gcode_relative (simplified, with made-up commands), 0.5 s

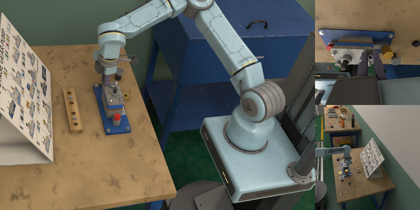R 526 -246 103, 0 0 -100, 26 -97 0, 12. Camera 821 788 1071, -32 -65 -69, -94 28 17

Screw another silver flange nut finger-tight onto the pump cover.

G91 G1 X3.6 Y-2.9 Z-0.4 A0.1 B0.0 C-33.3 S0.0
